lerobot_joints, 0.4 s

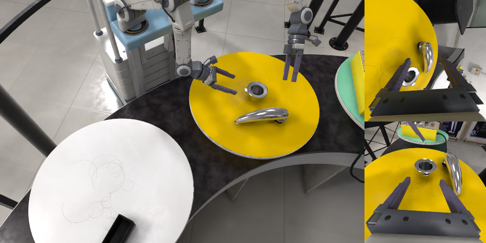R joints -10 50 126 133 61 3, 729 50 189, 51 74 -44, 82 -57 0, 80. L joints 19 45 92 71 41 159, 866 231 248, 54 -46 -70, 59 -39 71, 80. Torso joints 760. Camera 1213 -550 1085, -43 29 -86, 55 83 1
{"right_j1.pos": -9.8, "right_j2.pos": 49.9, "right_j3.pos": 126.3, "right_j4.pos": 133.2, "right_j5.pos": 61.2, "right_j6.pos": 3.2, "right_grip.pos": 100, "left_j1.pos": 19.2, "left_j2.pos": 44.7, "left_j3.pos": 92.4, "left_j4.pos": 70.7, "left_j5.pos": 40.5, "left_j6.pos": 159.4, "left_grip.pos": 100, "t1.pos": 759.7}

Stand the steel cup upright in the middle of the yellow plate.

{"done": true}
